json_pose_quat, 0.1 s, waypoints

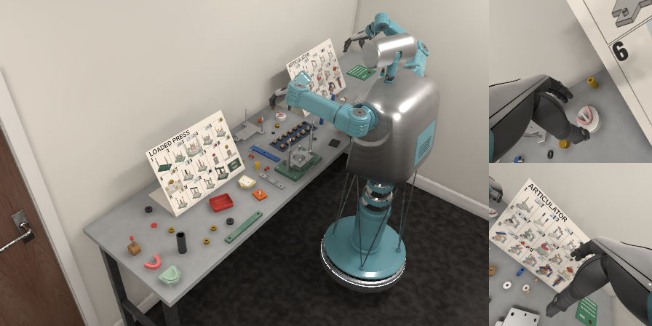R 430 -351 299, 0 0 -100, 100 1 0, 96, tips 15 -12 123, 21 106 124, 4 106 125. L 610 24 74, 0 0 -100, -94 -33 0, 70, tips 15 -5 125, 21 -89 126, 4 -90 125. Base. Camera -585 1667 1388, 51 -57 -64, -75 -66 0
{"right": {"position": [0.430, -0.351, 0.299], "rotation": [0.001, 0.705, 0.710, 0.000], "gripper": 0.096, "thumb": [0.015, -0.012, 0.123], "index": [0.021, 0.106, 0.124], "middle": [0.004, 0.106, 0.125]}, "left": {"position": [0.610, 0.024, 0.074], "rotation": [0.001, 0.817, -0.577, 0.000], "gripper": 0.070, "thumb": [0.015, -0.005, 0.125], "index": [0.021, -0.089, 0.126], "middle": [0.004, -0.090, 0.125]}, "base": [0.000, 0.000, 0.000]}

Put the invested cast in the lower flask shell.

{"right": {"position": [0.429, -0.351, 0.299], "rotation": [0.000, 0.707, 0.707, 0.000]}, "left": {"position": [0.610, 0.023, 0.044], "thumb": [0.015, -0.004, 0.124], "index": [0.021, -0.089, 0.125], "middle": [0.004, -0.089, 0.125]}, "base": [-0.001, 0.000, 0.000]}
